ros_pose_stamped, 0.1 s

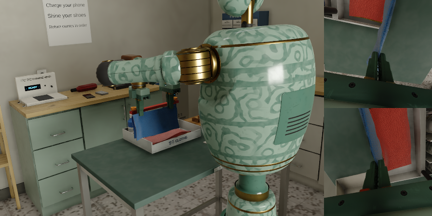R 504 -7 205, -1 0 -100, 100 -1 -1, 4. L 503 166 207, 1 1 -100, -100 1 -1, 4. Base. Camera -660 855 610, 79 -55 -27, -58 -81 -5
right_pose: {position: {x: 0.5037, y: -0.0066, z: 0.2054}, orientation: {x: -0.710, y: -0.705, z: 0.001, w: 0.005}}
right_gripper: {position: 0.0039}
left_pose: {position: {x: 0.5033, y: 0.1662, z: 0.2067}, orientation: {x: -0.705, y: 0.710, z: 0.001, w: 0.006}}
left_gripper: {position: 0.0039}
base: {forward: 0.0000, left: 0.0000, turn_left: 0.000}

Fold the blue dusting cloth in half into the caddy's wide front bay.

right_pose: {position: {x: 0.5123, y: -0.0219, z: 0.2060}, orientation: {x: -0.708, y: -0.706, z: -0.008, w: -0.005}}
right_gripper: {position: 0.0000}
left_pose: {position: {x: 0.5116, y: 0.1505, z: 0.2068}, orientation: {x: -0.706, y: 0.708, z: -0.007, w: 0.012}}
left_gripper: {position: 0.0000}
base: {forward: 0.0002, left: 0.0000, turn_left: 0.000}
